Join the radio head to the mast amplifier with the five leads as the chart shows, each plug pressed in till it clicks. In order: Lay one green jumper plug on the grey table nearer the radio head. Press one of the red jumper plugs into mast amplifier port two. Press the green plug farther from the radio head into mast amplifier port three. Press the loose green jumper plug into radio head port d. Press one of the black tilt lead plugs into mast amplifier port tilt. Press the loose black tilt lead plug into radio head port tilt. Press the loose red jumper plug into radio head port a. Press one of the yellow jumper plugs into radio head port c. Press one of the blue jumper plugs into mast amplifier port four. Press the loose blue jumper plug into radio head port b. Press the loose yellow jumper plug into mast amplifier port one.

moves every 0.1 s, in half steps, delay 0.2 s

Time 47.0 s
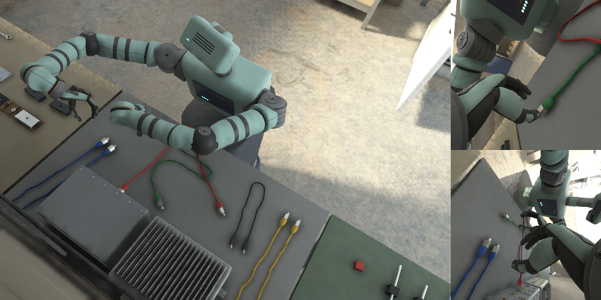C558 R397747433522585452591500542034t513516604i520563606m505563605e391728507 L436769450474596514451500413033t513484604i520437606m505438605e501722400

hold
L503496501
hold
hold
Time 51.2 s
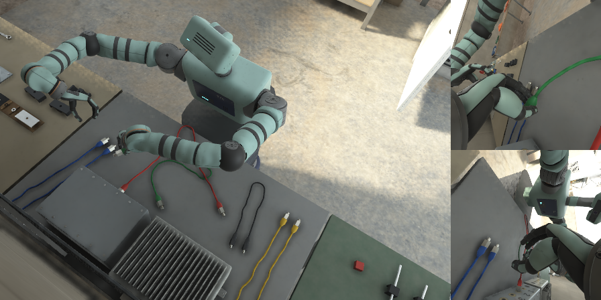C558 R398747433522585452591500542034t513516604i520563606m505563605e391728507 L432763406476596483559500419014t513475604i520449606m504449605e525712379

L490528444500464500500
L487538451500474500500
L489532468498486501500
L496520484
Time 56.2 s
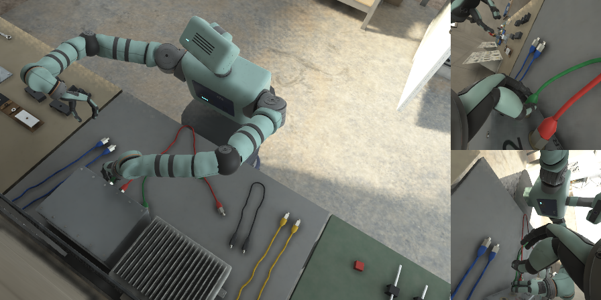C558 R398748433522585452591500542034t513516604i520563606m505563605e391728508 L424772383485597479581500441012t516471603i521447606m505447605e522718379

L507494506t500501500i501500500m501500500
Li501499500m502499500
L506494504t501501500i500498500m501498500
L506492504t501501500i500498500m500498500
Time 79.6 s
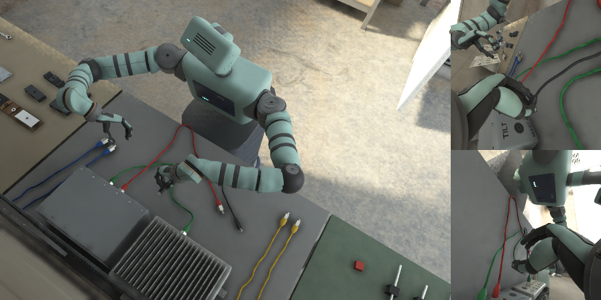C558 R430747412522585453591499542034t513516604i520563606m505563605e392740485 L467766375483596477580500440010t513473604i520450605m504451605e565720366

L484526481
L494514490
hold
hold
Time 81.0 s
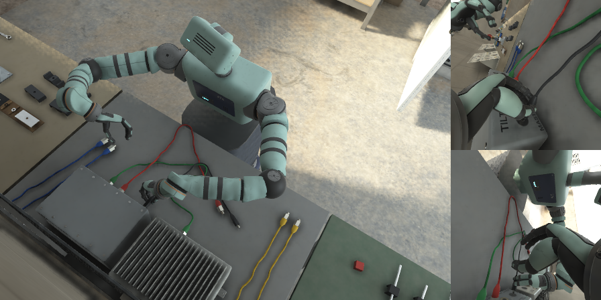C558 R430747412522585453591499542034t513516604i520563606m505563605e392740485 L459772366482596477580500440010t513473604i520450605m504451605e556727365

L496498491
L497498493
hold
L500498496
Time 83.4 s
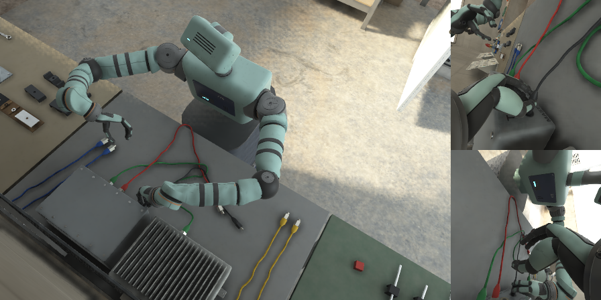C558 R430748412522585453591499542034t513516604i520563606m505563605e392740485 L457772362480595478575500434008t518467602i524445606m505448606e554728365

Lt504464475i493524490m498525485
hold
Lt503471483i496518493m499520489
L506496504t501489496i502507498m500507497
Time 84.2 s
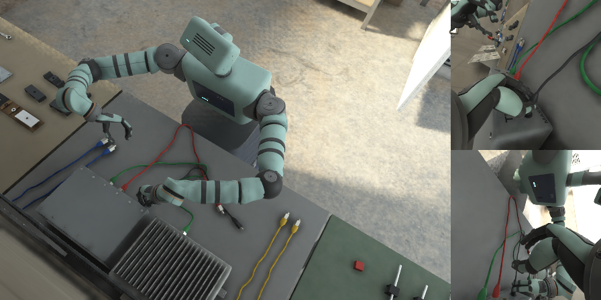C558 R430747412522585453591499542034t513516604i520563606m505563605e392740485 L457772362481595477578500438012t516470603i522445606m505447607e555727365

L503492503t500506500i500495499m500495499
L504482505t498512501i499491500m500491499
L510466509t497512501i498494500
L527442515i498498500
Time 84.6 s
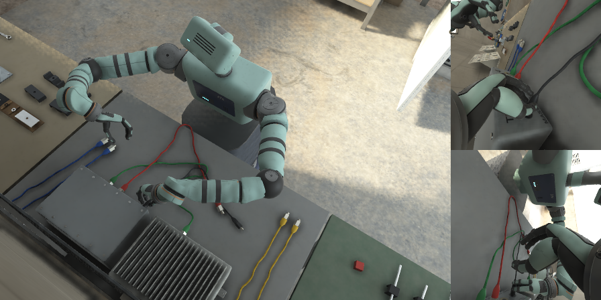C558 R430747412522585453591499542034t513516604i520563606m505563605e392740485 L458771363481595477578500438016t516472603i523442605m505444606e555727365

R503496503 L549426519498502501500i498501500m500499500
L580436517495506504500
L605454516495508504500e602480507
L618464515495508504500t499501501e610480516
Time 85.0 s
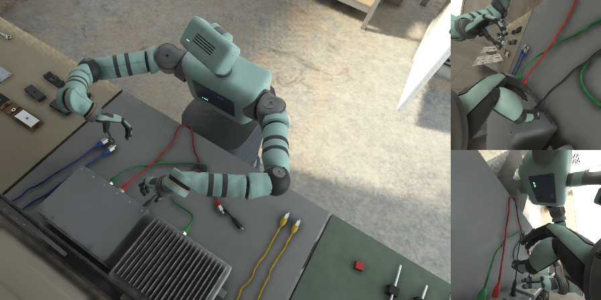C558 R430747412522585453591499542034t513516604i520563606m505563605e392740485 L465758366480595476578500437033t514483604i521437606m505437606e566720366

L618464515495508504500
L618466515495510504500
L616466516495510504500
L612466516495508504500
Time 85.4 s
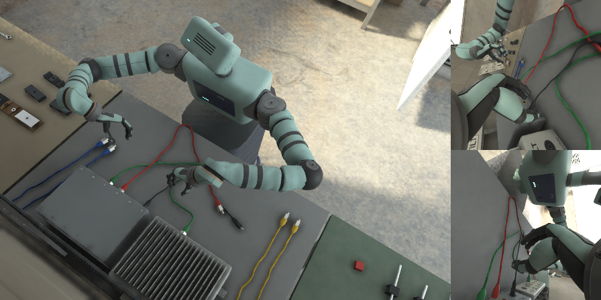C558 R431747412522585453591499542034t513516604i520563606m505563605e392740485 L487751369475593473574500433034t513484605i520438606m505437606e586716370

L605470514495508504500
L580476511
L551484508500504500500
L523492504500504500500
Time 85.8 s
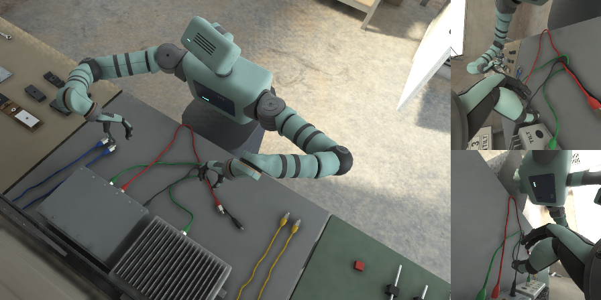C558 R431747412522585453591499542034t513516604i520563606m505563605e392740485 L513743372469590470570500428034t513484605i520438606m505437606e612713385

hold
hold
hold
B500501500
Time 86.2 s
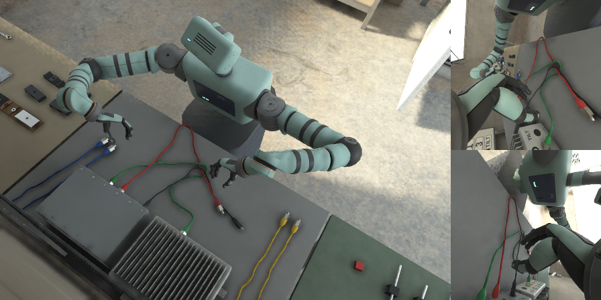C558 R431747412522585453591499542034t513516604i520563606m505563605e392740485 L517742373468590470568500427034t513484605i520438606m505437606e614712388

B501508500
B502522500
L507500497 B503537499
B503548499
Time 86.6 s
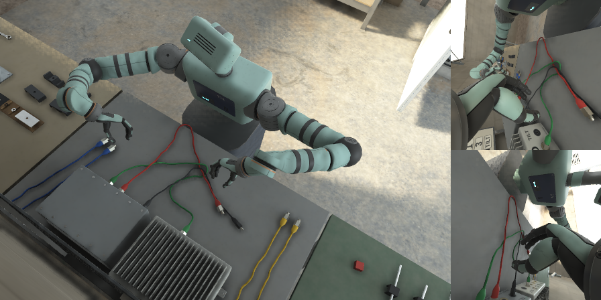C558 R431747412522585452591499542034t513516604i520563606m505563605e393740484 L518742373469590470568500427034t513484605i520438606m505437606e615712387

B504553500
B504554500
B504549500
B503539500
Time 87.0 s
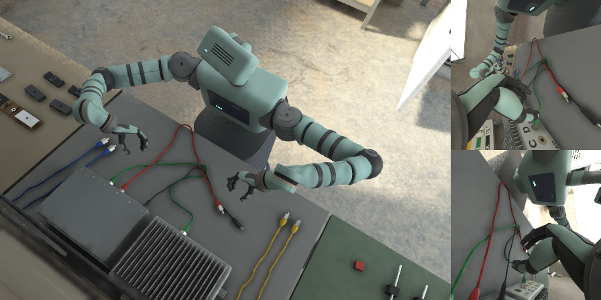C558 R451747397522585453591500541034t513516604i520563606m505563605e414740469 L537742358468590471568500427034t513484605i520438606m505437606e636712372

B502525500
B500511500
hold
hold
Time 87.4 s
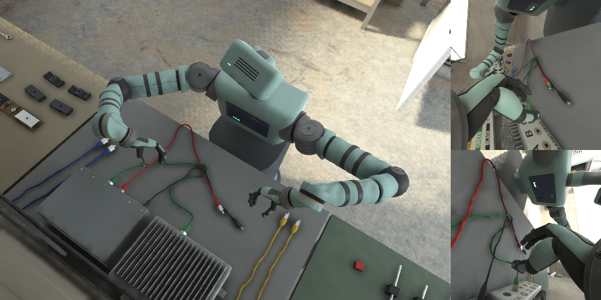C558 R463747388522585453591500541034t513516604i520563606m505563605e424740462 L549742349468590471568500427034t513484605i520438606m505437606e645712364

hold
hold
hold
hold
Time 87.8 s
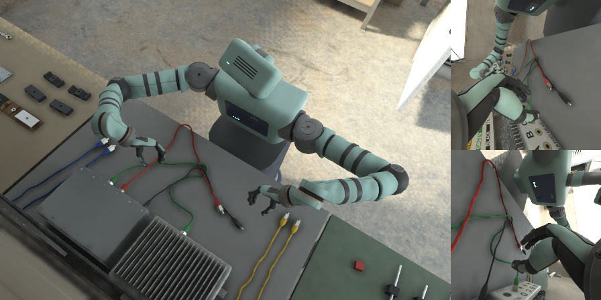C558 R461747390522585452591499541034t513516604i520563606m505563605e424740462 L548742350468590470568500427034t513484605i520438606m505437606e645712364

hold
hold
R522504491503498501500
R551510477505494502500
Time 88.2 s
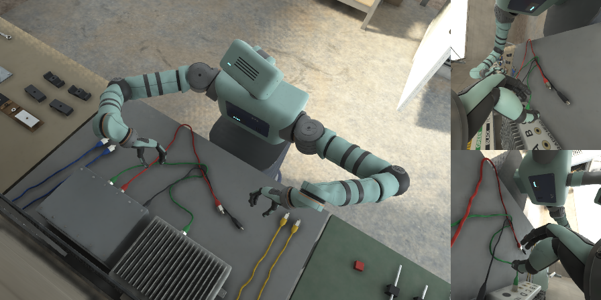C558 R462747389522585453591499541034t513516604i520563606m505563605e424740462 L549742350468590470568500427034t513484605i520438606m505437606e645712364

R578516462506492504500
R597522452506490504500
R607524449509490505500
R607524449509490505500
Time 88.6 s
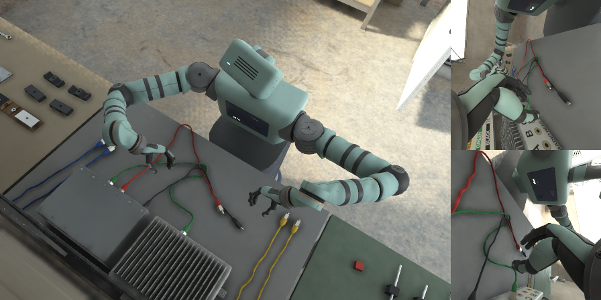C558 R474751383522588457589500546034t513516604i520563606m505563605e428742448 L548742350468590470568500427034t513484605i520438606m505437606e645712364

R607522451509490505500
R607522451509490505500
R608516448507488506500
R608512448506488504500e589492417
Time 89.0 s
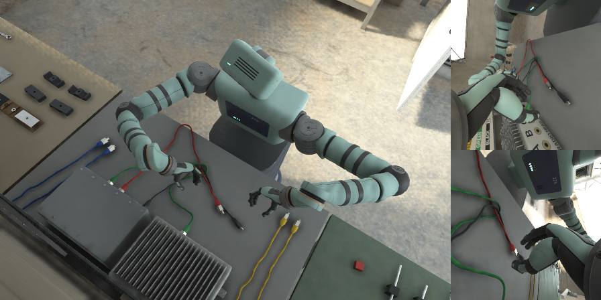C558 R498757372521592466585500553034t513516604i520563606m505563605e441742429 L549742350468590470568500427034t513484605i520438606m505437606e645712364

R607518449506490504500
R602528453507490506500
R585538459504492505500
R563546470503494503500
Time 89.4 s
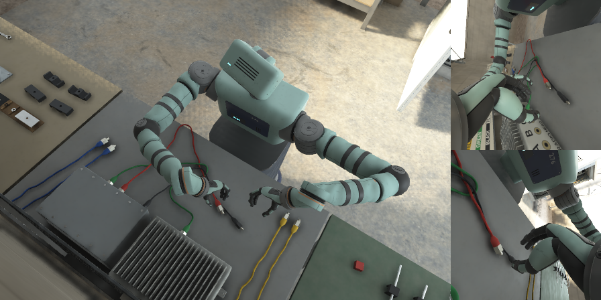C558 R522762360520594474580500560034t513516604i520563606m505563605e462739412 L549742350468590470568500427034t513484605i520438606m505437606e645712364

R535538486
R512524497
R501510502
hold
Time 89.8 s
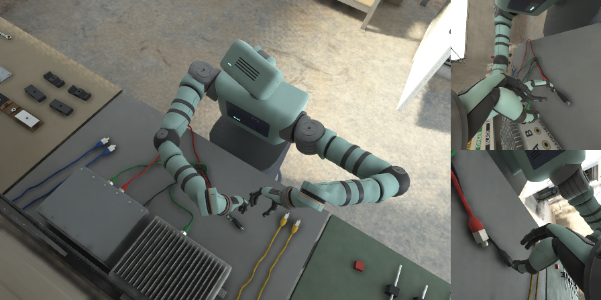C558 R534771354519596478577500564034t513516604i520563606m505563605e472741408 L549742350468590470568500427034t513484605i520438606m505437606e645712364

hold
hold
hold
R501520502501498502500t500502500i500496500m500497500
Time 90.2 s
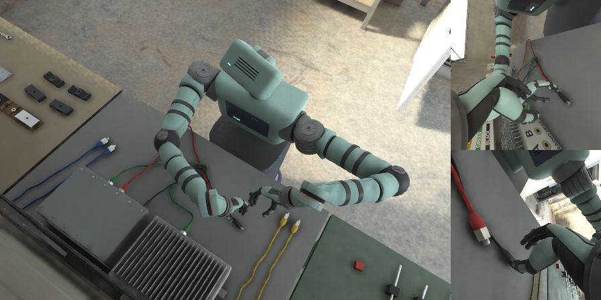C558 R534772354519595477577500563034t513516604i520563606m505563605e472742408 L549742350468590470568500427034t513484605i520438606m505437606e645712364

R500542500501496502500t500504500i500494500m500495500
R500542500t500504500i500494500m500495500
R499532503t500504500i500494500m500495500
R500520504t500504500i500494500m500495500
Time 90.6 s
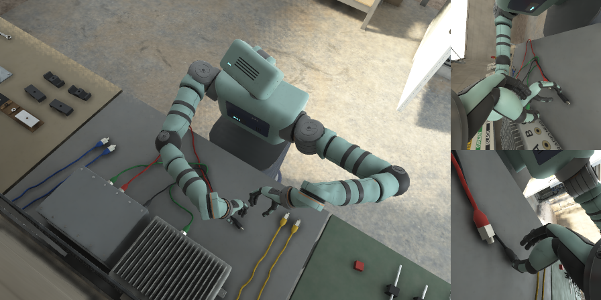C558 R534778354519596478576500565028t513518604i520558606m505560605e474745408 L549742350468590470568500427034t513484605i520438606m505437606e645712364

R500508504i500494500m500495500
R500502504t499504500i500494500m500495500
Rt499504500i500493500m500495500
Rt500504500i500493499m500495500
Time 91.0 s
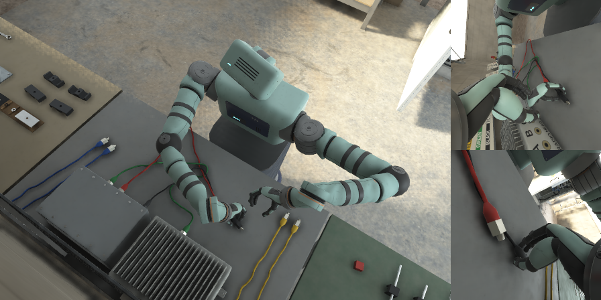C558 R534782354519596478576500565018t513522604i520552606m505554605e473747408 L549742350468590470568500427034t513484605i520438606m505437606e645712364

R498500501t500499500i500498499m500495500
Rm500494500
Rt501508498i499494498m500498498
Rt502517496i498490498m500496497
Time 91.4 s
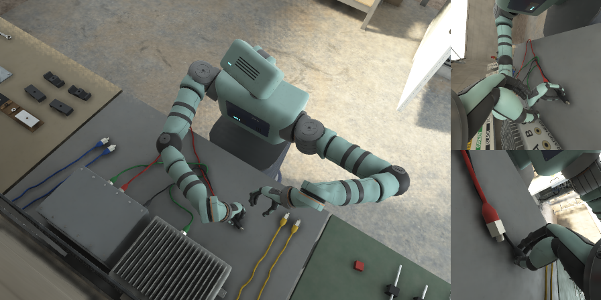C558 R534782354519596478576500565013t512523605i520549606m505549606e474747408 L549742350468590470568500427034t513484605i520438606m505437606e645712364

Rt502522493i498488497m500494496
Ri497489496
Ri497488495m499492496
Rt503520493
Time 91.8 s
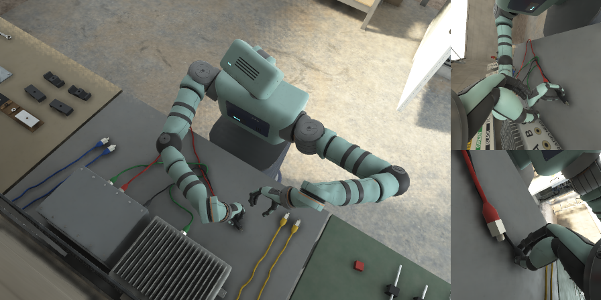C558 R534782354519596478576500565010t512525604i521547606m505548605e474746408 L549742350468590470568500427034t513484605i520438606m505437606e645712364

R499498503
R499484503
R499464503
R491436504498506501500t503515496i498490497m500495498
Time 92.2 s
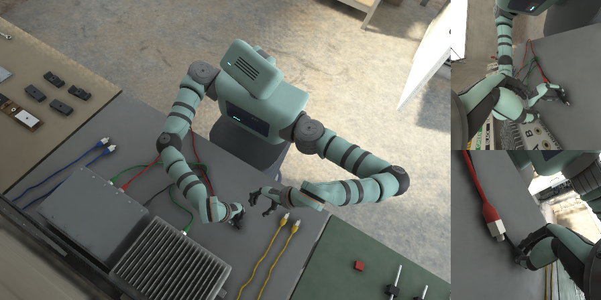C558 R534782354519596478576500565010t512525604i520547606m504548605e473746408 L549742350468590470568500427034t513484605i520438606m505437606e645712364

R479418506498514501500
R463428510500528500500i498490496e461486516
R447448513501540497500
R440468511499544498500t503517494i497489495m500494497
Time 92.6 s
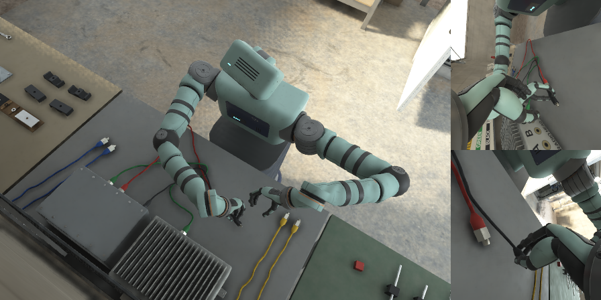C558 R531768354516596476581501558010t512525605i521547607m505548605e468740410 L549742350468590470568500427034t513484605i520438606m505437606e645712364

R439482509500544500500t503519494m500493497
R439488509500544500500t503520492i497488495m500492496
R442492510500546500500t503520493
R442494510500546500500
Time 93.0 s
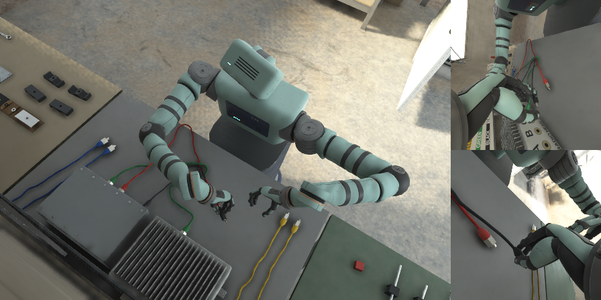C558 R517762356508595471596500528010t512525605i521547606m505548605e454744418 L549742350468590470568500427034t513484605i520438606m505437606e645712364

R440498511502544499500i496488495
R440500511502544499500
R439502509500544500500
R439506509500544500500
